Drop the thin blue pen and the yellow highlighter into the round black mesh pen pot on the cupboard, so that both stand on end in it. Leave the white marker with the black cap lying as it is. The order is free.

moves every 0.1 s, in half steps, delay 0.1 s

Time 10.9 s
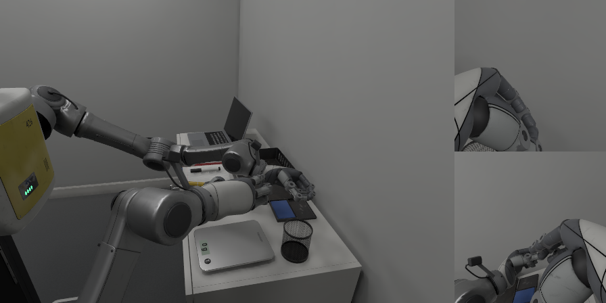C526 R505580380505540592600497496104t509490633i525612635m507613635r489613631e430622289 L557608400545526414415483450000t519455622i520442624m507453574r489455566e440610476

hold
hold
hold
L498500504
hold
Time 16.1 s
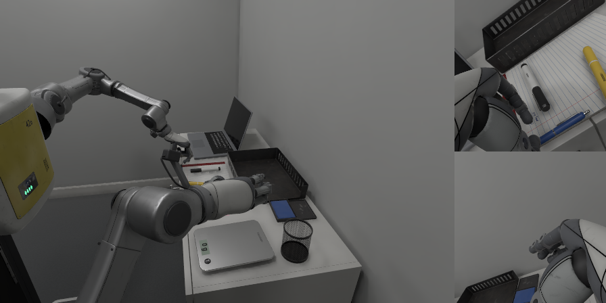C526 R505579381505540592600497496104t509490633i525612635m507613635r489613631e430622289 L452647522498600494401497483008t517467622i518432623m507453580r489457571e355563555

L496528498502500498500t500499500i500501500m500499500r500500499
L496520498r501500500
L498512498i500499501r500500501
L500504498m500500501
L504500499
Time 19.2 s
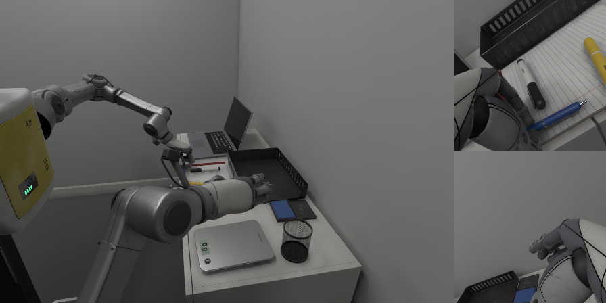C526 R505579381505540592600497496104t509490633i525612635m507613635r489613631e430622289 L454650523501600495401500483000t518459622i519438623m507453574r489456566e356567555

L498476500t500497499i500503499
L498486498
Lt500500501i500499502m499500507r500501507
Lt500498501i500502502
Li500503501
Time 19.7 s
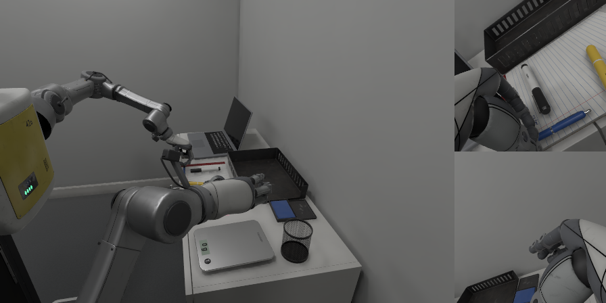C526 R505579381505540592600497496104t509490633i525612635m507613635r489613631e430622289 L454647523501600495401500483000t519456622i519440624m507453578r489457570e355564555

Li500505499
L495498495502502488500t500502500i500501499m500500501
L489498491505506474500t498511500i499491500
L485498488507508465500t497519500i498482499
L486500486505508462500t497518499i498482499
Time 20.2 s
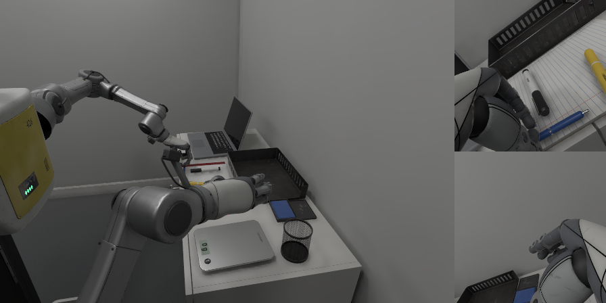C526 R505579381505540592600497496104t509490633i525612635m507613635r489613631e430622289 L454647522512599497402512486000t518461623i519437624m507453580r489456571e353563555

L489500489502506472500
Li499496500
L498508498
L498522498
L498528498
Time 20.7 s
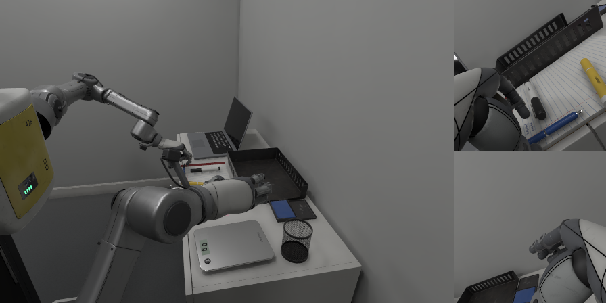C526 R505579381505540592600497496104t509490633i525612635m507613635r489613631e430622289 L453649520528596497404527490022t515476622i517422624m507453580r489456571e346567554

L498524500
L498516500
L498512500
L498506498
hold
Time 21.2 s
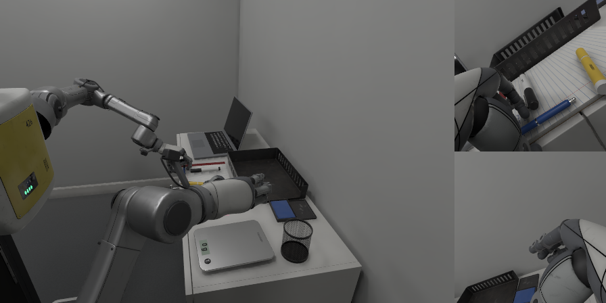C526 R505579381505540592600497496104t509490633i525612635m507613635r489613631e430622289 L453654520528596497404527490022t515476622i517422624m507453580r489456571e345572554

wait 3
L498498498
L499496496
hold
hold
L498498498
hold
Lt500498500i500502500
Lt501495500i501505500
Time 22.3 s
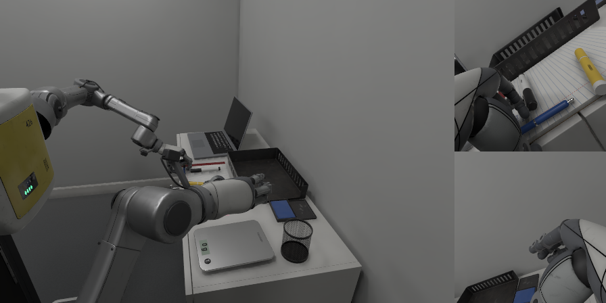C526 R505579381505540592600497496104t509490633i525612635m507613635r489613631e430622289 L453654520528596497404527490022t515476622i517422624m507453580r489456571e345572554

L498500498
Lt501496500i501505500
Lt500496500i500505500
Lt500496500i500505500
Lt500496500i500505500
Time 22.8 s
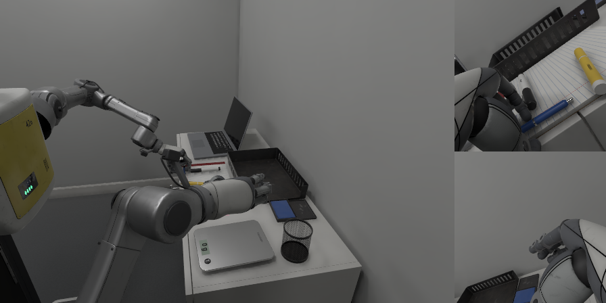C526 R505579381505540592600497496104t509490633i525612635m507613635r489613631e430622289 L453654520528596497404527490014t516470622i518429624m507453580r489456571e345572554

Lt501496500i501505500
Lt501496500i501505500
Lt501496501i500499500
Lt501496501
Lt500496500
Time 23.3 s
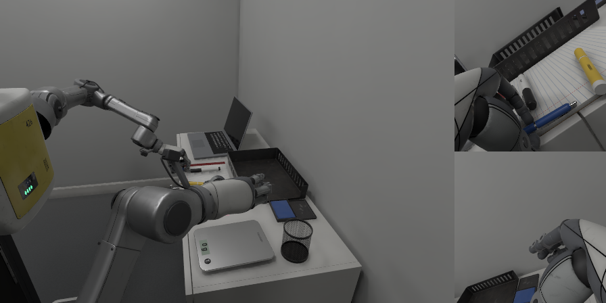C526 R505579381505540592600497496104t509490633i525612635m507613635r489613631e430622289 L453654520528596497404527490004t517464622i519433624m507453580r489456571e345572554

Lt501494500
Lt501494500
Lt500497499i500503499m500500499r500500499
Lt500498498i500505498m500500497r500500497
Lm500500496
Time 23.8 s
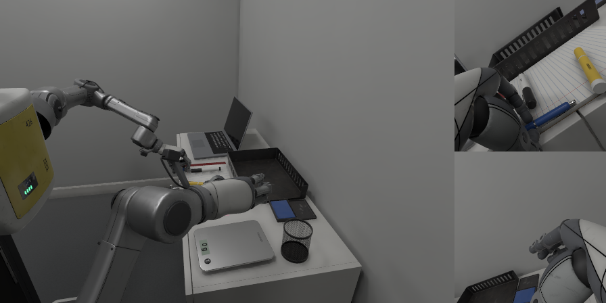C526 R505579381505540592600497496104t509490633i525612635m507613635r489613631e430622289 L453654520528596497404527490000t518458623i518433624m507453580r489456571e345572554

Lt500496499i500505499r500500497
Lm500500497r500500497
Li500502500m500500497r500500497
Lm500500497r500499497
Lm500499497
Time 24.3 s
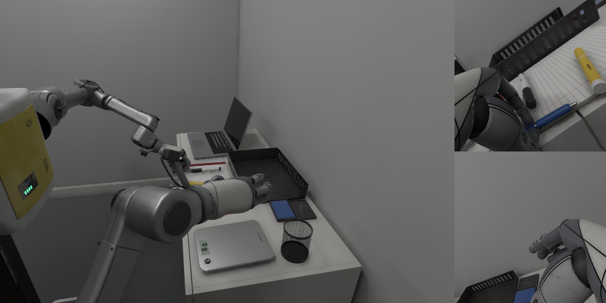C526 R505579381505540592600497496104t509490633i525612635m507613635r489613631e430622289 L453654520528596497404527490000t518458622i519436623m507453575r489456566e345572554

Lr500499498
hold
L498500498
L498502498
L498504500
L498506500e494518497
hold
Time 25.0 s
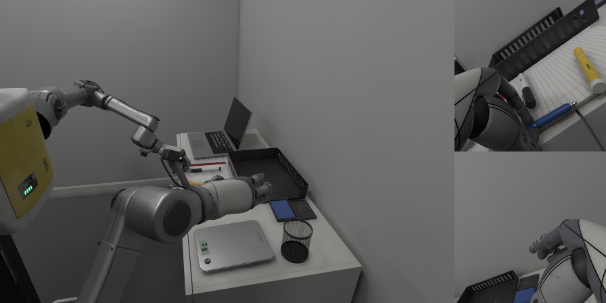C526 R505579381505540592600497496104t509490633i525612635m507613635r489613631e430622289 L453654520528596497404527490000t518458622i519436623m507452572r489455564e345573554

hold
hold
L500500500
L500494500
L500486498
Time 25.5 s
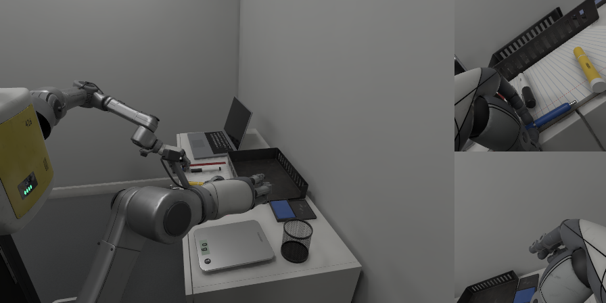C526 R505579381505540592600497496104t509490633i525612635m507613635r489613631e430622289 L453654520528596497404527490000t518458622i519435623m507452572r489455564e344574554

L498478498
L498466498t500496499i500504499
L498454498498500500500
L502436496492498501500
L507420493485498504500i501505498
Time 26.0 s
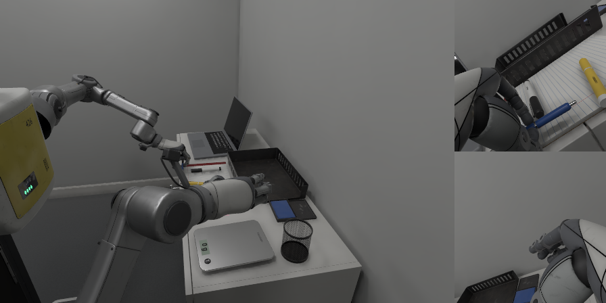C526 R505579381505540592600497496104t509490633i525612635m507613635r489613631e430622289 L453646520528596496404527489000t518457622i518436624m507452572r489455564e345568554

L516408482481498506500
L526402469477498505500
L540406457475498503500
L552418444475498503500
L559436433475498503500
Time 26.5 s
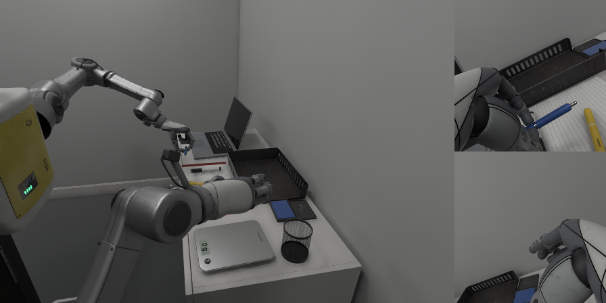C526 R505579381505540592600497496104t509490633i525612635m507613635r489613631e430622289 L460623512524595480404521482000t518457623i519436624m507452572r489455564e350550554

L564452426475498503500
L571468420475496503500
L573478419476496501500
L573484417476496501500
L571488416476494501500
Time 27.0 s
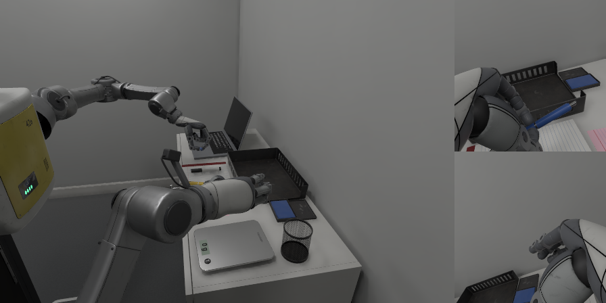C526 R505579381505540592600497496104t509490633i525612635m507613635r489613631e430622289 L480613489522588458404512475000t518457623i519436624m507452572r489455564e373573553

L571490416478494501500
L571488416478494499500
L571490418476492499500
L571490418476492499500
L571490418476492497500
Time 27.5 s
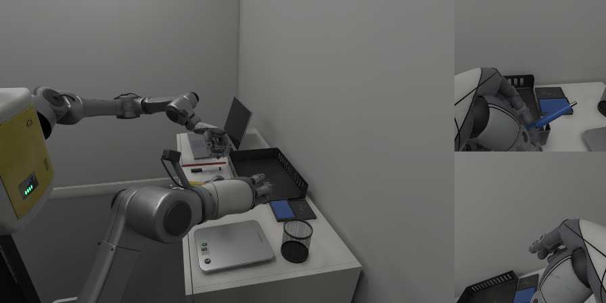C526 R505579381505540592600497496104t509490633i525612635m507613635r489613631e430621289 L498610469523578442405505469000t518457623i519436624m507452572r489455564e393586545

L573492419476492497500
L573492419476490497500
L571492418476490497500
L569492418476490497500
L571492418476490497500e565536422
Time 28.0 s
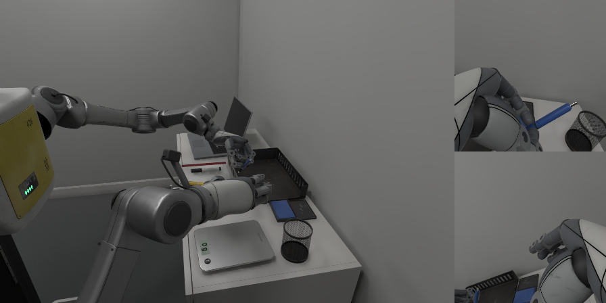C526 R505579381505540592600497496104t509490633i525612635m507613635r489613631e430622289 L520607444528562427408497462000t518457623i519436624m507452572r489455564e417598525

L571492420476490497500e561534415
L571492420476488497500e558530413
L571492420476488495500e554524410
L571492420476488495500e550520408
L571492420476486495500
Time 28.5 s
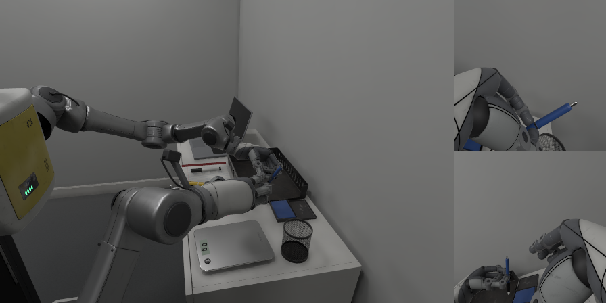C526 R505579380505540592600497496104t509490633i525612635m507613635r489613631e430622289 L539605421535545418411490456000t518457623i519436624m507452572r489455564e432605503

L571496420476486495500
L571500420477486493500
L568506424477486493500
L552518438480488495500
L534526458486490496500
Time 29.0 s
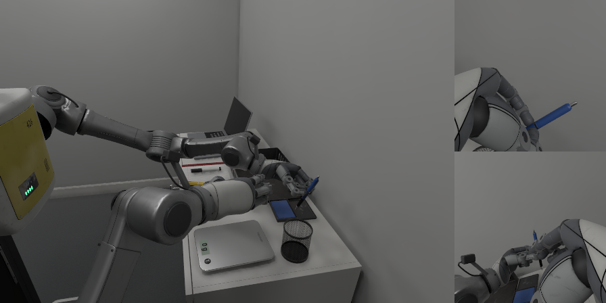C526 R505579380505540592600497496104t509490633i525612635m507613635r489613631e430622289 L556605401544528415414484451000t518457623i519436624m507452572r489455564e441605482

L514520484
L504508501
hold
hold
hold
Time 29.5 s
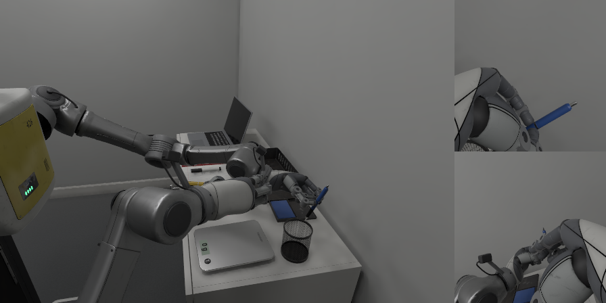C526 R505579380505540592600497496104t509490633i525612635m507613635r489613631e430622289 L560608397547524415416483449000t518457623i519436624m507452572r489455564e442606474

hold
hold
L497498506
hold
hold
hold
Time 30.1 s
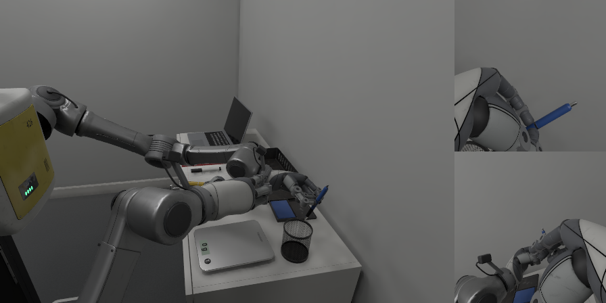C526 R505579380505540592600497496104t509490633i525612635m507613635r489613631e430622289 L560608398547524415416483449000t518457623i519436624m507452572r489455564e442606474

L492514499
L488530496
L484542500
L483540504
L485538508
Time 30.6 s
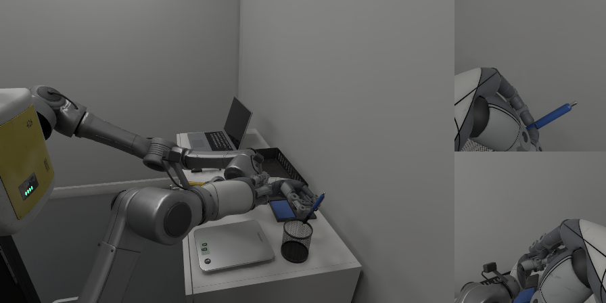C526 R505579380505540592600497496104t509490633i525612635m507613635r489613631e430622289 L558616398547524415416483448000t518457623i519436624m507452572r489455564e440611474

L487528506
L491516505
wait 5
L496496499
hold
hold
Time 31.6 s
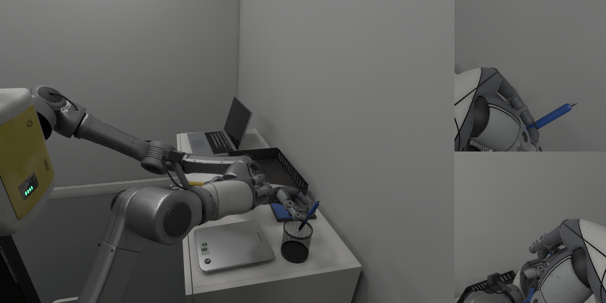C526 R505579380505540592600497496104t509490633i525612635m507613635r489613631e430622289 L556620398547524415416483449000t518457623i519436624m507452572r489455564e438613475

hold
L496498501t500498499i500502499
L496500503t500501500i500501500
L495498505i500499500e497506496
L493496507t500501500e496506498
L493490507t500501500i500499500e498500504
L491484511t500501500i500498500e499498508
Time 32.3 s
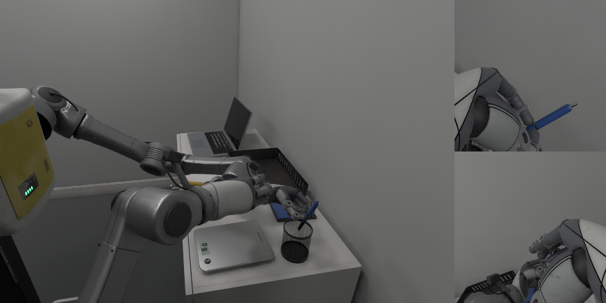C526 R505579380505540592600497496104t509490633i525612635m507613635r489613631e430622289 L556620399547524415416483449000t518459623i519435624m507452572r489455564e437614475

L488476515t499505500i499495500e498498514
L483466522500498500500t498510500i499492500m500501504r500501504e497498522
L467452540506494503500t498512500i499491500m500501506r500501506e489504537
L448448562513490506500i500495500m500500506r500501506e479508550
L434456576517486508500i500499500m500500504e472510559
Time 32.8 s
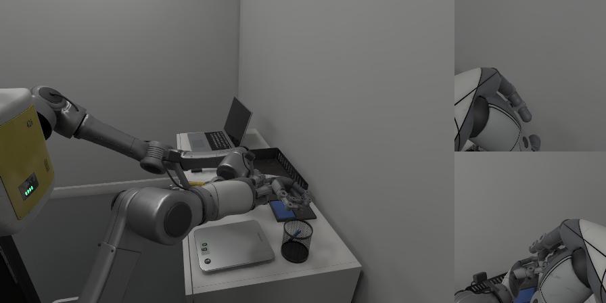C526 R505580380505540592600497496104t509490633i525612635m507613635r489613631e430622289 L552613404549526417417483446012t517468623i518427624m507453575r489456567e435615480

L427468581519484511500i500502500m500500503r500500502e472506561
L425484581521484513500e470504561
L425494579520484515500e470500559
L423502579520484515500e468500556
L421508579520484517500e468498556
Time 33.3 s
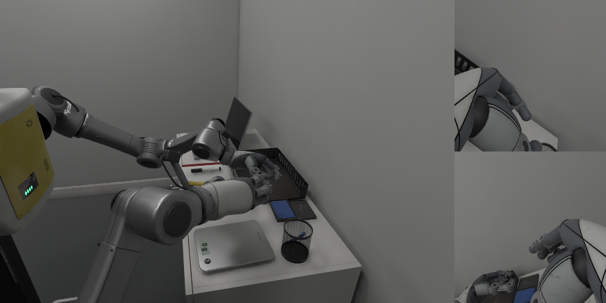C526 R505579380505540592600497496104t509490633i525612635m507613635r489613631e430622289 L534607425557544430428486432016t516472623i518427624m507453580r489456571e427618496

L421510579518484516500e469496554
L421512579518484518500e469492552
L422512577518484518500e471484553
L424514577518482518500e475462565
L424514577518482520500e478440576
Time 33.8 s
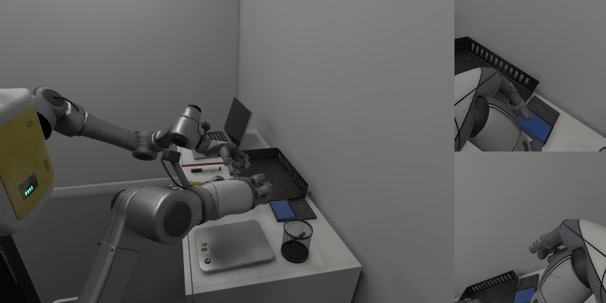C526 R505579380505540592600497496104t509490633i525612635m507613635r489613631e430622289 L514611447558562447441488420016t516472623i518427624m507453580r489456571e417617511

L424514577515482522500e481420582
L424514577515482522500e479406582
L424514577515482522500e480398574
L424516577513482522500e475396567
L424522577513482524500e472400559
